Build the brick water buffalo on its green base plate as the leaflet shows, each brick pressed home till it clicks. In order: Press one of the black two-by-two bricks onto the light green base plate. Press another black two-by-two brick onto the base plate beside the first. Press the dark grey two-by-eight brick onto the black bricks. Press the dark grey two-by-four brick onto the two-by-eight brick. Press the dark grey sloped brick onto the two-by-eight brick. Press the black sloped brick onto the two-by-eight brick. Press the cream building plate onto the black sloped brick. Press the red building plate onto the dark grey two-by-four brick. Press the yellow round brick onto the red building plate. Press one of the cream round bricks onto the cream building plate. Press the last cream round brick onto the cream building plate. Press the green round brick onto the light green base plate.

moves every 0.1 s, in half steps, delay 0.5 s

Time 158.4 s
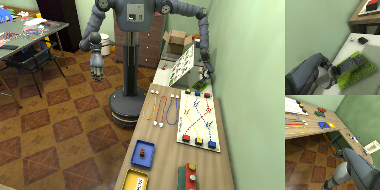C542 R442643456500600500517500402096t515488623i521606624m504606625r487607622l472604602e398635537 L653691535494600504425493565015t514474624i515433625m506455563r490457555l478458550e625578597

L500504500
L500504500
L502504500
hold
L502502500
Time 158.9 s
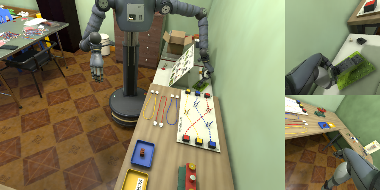C542 R442643456500600500517500402096t515488623i521606624m504606625r487607622l472604602e398635537 L652691534495600503426494567015t514474624i515433625m506455563r490457555l478458550e625579598

hold
L500502500
L498502500
hold
hold
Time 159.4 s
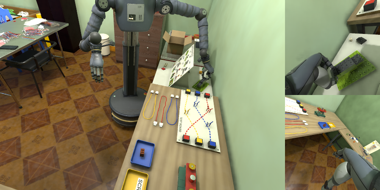C542 R442643456500600500517500402096t515488623i521606624m504606625r487607622l472604602e398635537 L653692534494600503426494567015t514474624i515433625m506455563r490457555l478458550e624580598

hold
Lt503477493i504522493m500500501r500500501l500501501
L500504500t504469488i505529488
L500506500t504468488i505530488
L498510500t503468488i502531487
L498514502i497531486m500500499r500500499l500499500
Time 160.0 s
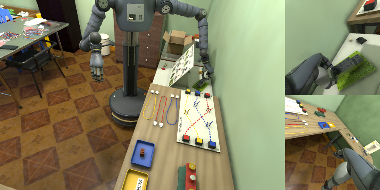C542 R442643456500600500517500402096t515488623i521606624m504606625r487607622l472604602e398635537 L653692534495600503426494567015t514474624i515433625m506455563r490457555l478458550e624580598

L502516504t506469488
L502520504
L502520504t510468488i505531488
hold
hold
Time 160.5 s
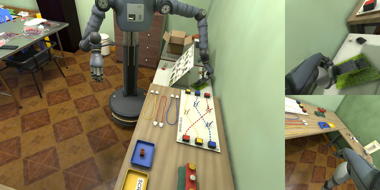C542 R441643456500600500517500402096t515488623i521606624m504606625r487607622l472604602e398635537 L652693534495600503426494567014t511472623i516433625m506455563r490457556l478459551e624582598

hold
Lt507468488
hold
hold
L501512506t507472491i504526491
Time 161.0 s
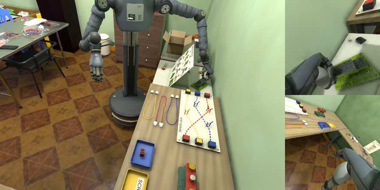C542 R441643456500600500517500402096t515488623i521606624m504606625r487607622l472604602e397635537 L652694534495600503426494568014t511473624i515434625m506455563r490457556l478458551e624583598

L501508506t507476492i504523492
L503506506t507479494i504521493
L503502506t505484496i503515496
Lt501495499i500505499
Lt499500500i499499500
Lt499502500i499498500
Lt499503500i499497500
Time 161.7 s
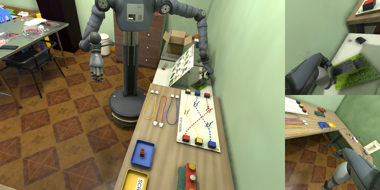C542 R441643456500600500517500402096t515488623i521606624m504606625r487607622l472604602e398635537 L652694534495600503426494567014t511473623i515433625m506455563r490457556l478458551e624582598

Lt499504500i499497500
Lt502505500i500495500m500501505r500502504l501502503
Lt503503500i500498500m500502507r500501504l500501503
Lt503501500i500499500m500501509r500502507l500501504
Lt502500500m500500506
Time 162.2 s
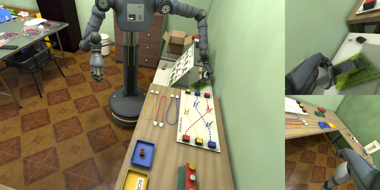C542 R442643456500600500517500402096t515488623i521606624m504606625r487607622l472604602e398635537 L653694534494600504426494567018t511476624i515430625m506455563r490457556l478458551e624582598

Lm500499504r500500504l501502504
Lr500500502
Lr500500502l501501503
L500496500m500500501
L500480500r500500501
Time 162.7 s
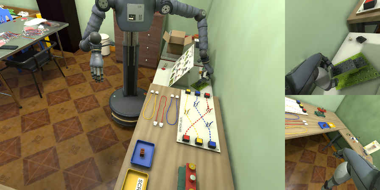C542 R442643456500600500517500402096t515488623i521606624m504606625r487607622l472604602e398635537 L653694534494600504426493567023t514480624i515427625m506457572r490460563l478459555e624582598

L500464500t501500500
L498464498497498506500
L495472492491498513500t501502500i500498500
L490482483486498520500
L483490472481496526500
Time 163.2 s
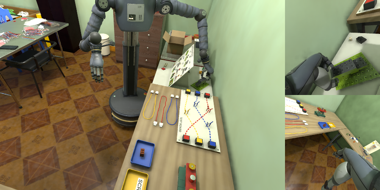C542 R442643456500600500517500402096t515488623i521606624m504606625r487607622l472604602e398635537 L653692534494600503426494567024t514480624i515427625m507457574r490460565l479461559e624580598

L473492455475498527500
L466494439472500525500
L463496429478500518500
L464498421481502512500
L467506413487502507500
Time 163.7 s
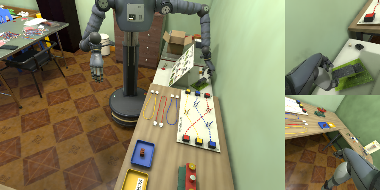C542 R442643456500600500517500402096t515488623i521606624m504606625r487607622l472604602e398635537 L650686530481598494426490566026t515482624i515425625m507457574r490460566l479461559e626573596

L474512402492500503500e492558461
L484518403
L492526418502496498500
L501522436504496498500
L504524459504496500500
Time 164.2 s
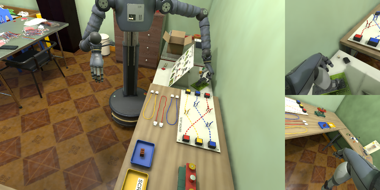C542 R442643456500600500517500402096t515488623i521606624m504606625r487607622l472604602e398635537 L641685513467591476428491569027t515482624i515425625m507457574r490460566l479461559e625579594

L508518477
L505516491500498500500
L504508498498498500500
hold
hold
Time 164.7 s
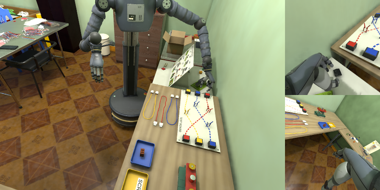C542 R442643456500600500517500402096t515488623i521606624m504606625r487607622l472604602e398635537 L638691491467591476426491567027t515482624i515425625m507457574r490460566l479461559e622595580

L500502500
L498514500
L498528498
L498538498
L500540498
L500534500
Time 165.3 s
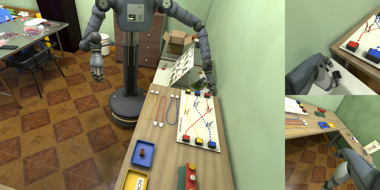C542 R442643456500600500517500402096t515488623i521606624m504606625r487607622l472604602e398635537 L639693490467591475425491566027t515482624i515425625m507457574r490460566l479461559e621597578

L500524500
L502514500
L502510500
hold
hold
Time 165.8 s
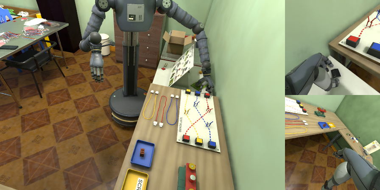C542 R442643456500600500517500402096t515488623i521606624m504606625r487607622l472604602e398635537 L638700490467591475425491566027t515482624i515425625m507457574r490460566l479461559e619601574

L500500502
hold
hold
Lt500496500i500504500
Lt500489500i500512500
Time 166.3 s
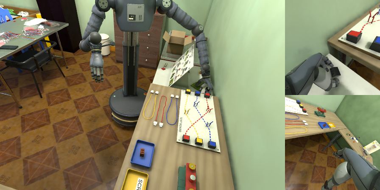C542 R442643456500600500517500402096t515488623i521606624m504606625r487607622l472604602e398635537 L639704489467591475425492566027t515482624i515425625m507457574r490460566l479461559e617603571

Lt500489500
Lt500499500i500502499
Lt500494499i501506498m500500498r500500499l500500499
Lt501488497i502512496m500500497r500500497l500500497
Lt501485496i502514496m500500497l501500497
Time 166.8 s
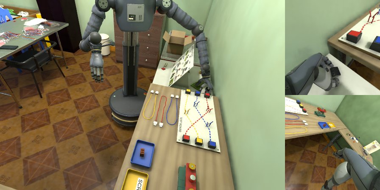C542 R442643456500600500517500402096t515488623i521606624m504606625r487607622l472604602e398635537 L639704490467591475425492566023t515480624i515427625m507457574r490460566l479461559e617603571

Lt501485496i502514496m500500497r500500497
Lm500500497r500500497l501499498
Lm500500497l500499498
Lm500500497r500500497l500500498
L500498500m500500497l500500498
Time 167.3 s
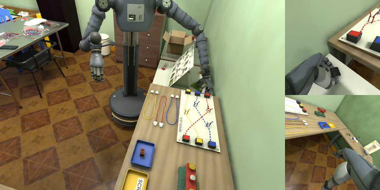C542 R442643456500600500517500402096t515488623i521606624m504606625r487607622l472604602e398635537 L639704490467591475425492566015t515474624i515433625m507456571r490460563l479461557e617603571

L500484502m500500497r500499497l500499498
L499466510498504500500
L498450534496508498500m500499497l500499498
L496444559494514499500r499499498e530432555
L492444577496516500500e533408543
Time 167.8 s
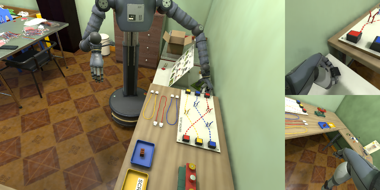C542 R442643456500600500517500402096t515488623i521606624m504606625r487607622l472604602e398635537 L639704490467591475425492566015t515474624i515433625m507456567r490460559l479460554e617603571

L491448585498514504500e526404534
L485458588500510504500
L480466582502510504500
L480484562504508502500
L486504540
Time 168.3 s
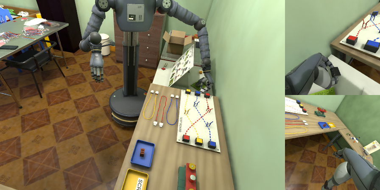C542 R442643456500600500517500402096t515488623i521606624m504606625r487607622l472604602e398635537 L638692500466591475432494573015t515474624i515433625m507455563r490458556l478459551e624589582

L492522521502502500500
L499528508502502500500
L502526502
L502516500
L500508500
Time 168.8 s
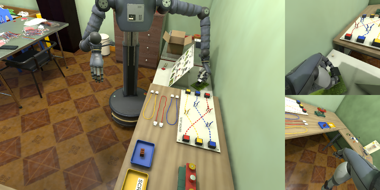C542 R442643456500600500517500402096t515488623i521606624m504606625r487607622l472604602e398635537 L635686519463590479437492577015t515474624i515433625m507455563r490458556l478459551e626575590

hold
hold
hold
hold
L504500504
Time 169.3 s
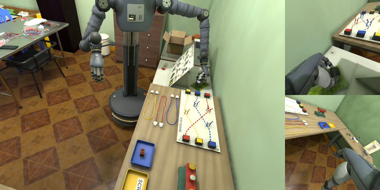C542 R442643456500600500517500402096t515488623i521606624m504606625r487607622l472604602e398635537 L635691520463591480438491578015t515474624i515433625m507455563r490458556l478459551e626579589

L507500505500500502500
L504502504
L502502502
L500502500
L500502500
L500504500
L502504500
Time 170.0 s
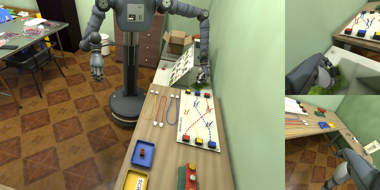C542 R442643456500600500517500402096t515488623i521606624m504606625r487607622l472604602e398635537 L636691521462590480438491578015t515474624i515433625m507455563r490458556l478459551e626579588

L500504498
hold
L500502500t502485496i502514497r500499499l500499500
hold
hold
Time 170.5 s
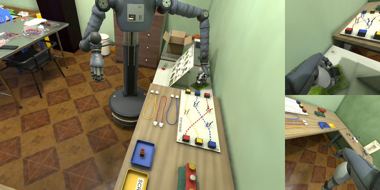C542 R442643456500600500517500402096t515488623i521606624m504606625r487607622l472604602e398635537 L636692521462590480438491578015t515474624i515433625m507455563r490458556l478459551e626580588

L498502500
hold
hold
hold
Lt502478493i503523492r500500501
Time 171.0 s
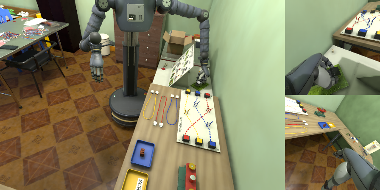C542 R442643456500600500517500402096t515488623i521606624m504606625r487607622l472604602e398635537 L636692520462590480438491578015t516474624i515432625m507455563r490457556l478458551e626580588

L500504500t503470489i505530488
L500508500t503469488i505531487
L500510500t504468487i506531487r500499500
L498514500
L498516500t502468488
L500518502
